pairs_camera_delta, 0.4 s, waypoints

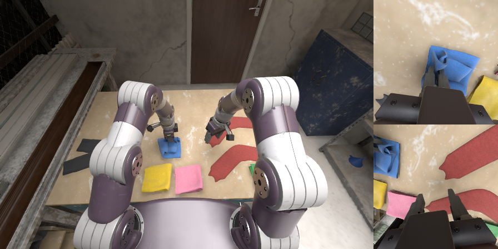R 126 66 783, -14 62 78, 86 -32 41, 55. L -89 79 874, 1 62 79, 12 78 -61, 10. Base. Head 0 52. Camera 1599, 0 -62 -79

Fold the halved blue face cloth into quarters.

R: position x=-1 y=+0 z=+0 rotation rx=-0.1 ry=+0.3 rz=-0.3 | L: position x=+1 y=+5 z=+9 rotation rx=+0.4 ry=-0.2 rz=-0.1 grip=-5 | base forward=+0 left=+0 turn_left=+0.0
